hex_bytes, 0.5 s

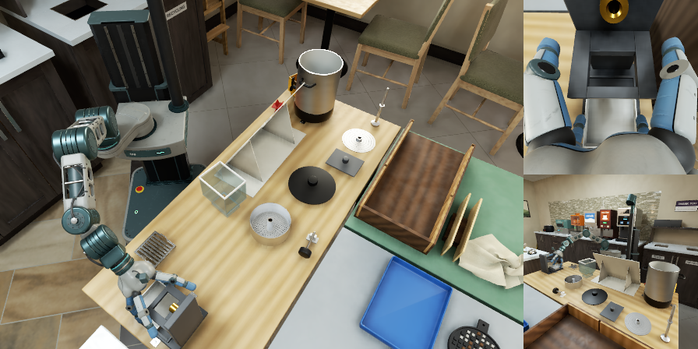R -275 1024 330, 57 73 -39, -82 48 -30, 160, tips 0 -106 151, 107 0 151, 0 88 157, -87 0 157. Base. Camera 1862, 1 78 62, 100 -1 0

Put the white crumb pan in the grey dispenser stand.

8F872E94980C7F5814000800800800800800800800800800800800800800800800
